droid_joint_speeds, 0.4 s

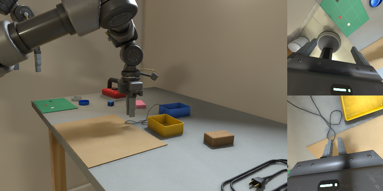R joints -42 126 31 100 -69 23 171, 477 -505 898, 0 0 -100, -70 -71 0, 17. L joints 149 -12 -132 94 -27 53 -155, 455 -41 1033, 0 0 -100, 0 -100 0, 110. Torso joints 599. Camera -254 -838 1153, 91 35 -23, 37 -93 3

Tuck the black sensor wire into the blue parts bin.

[-0.16, -0.02, -0.01, 0.00, 0.14, -0.11, 0.03, 0.85, 0.00, 0.00, 0.00, 0.00, 0.00, 0.00, 0.00, 0.00, 0.000]
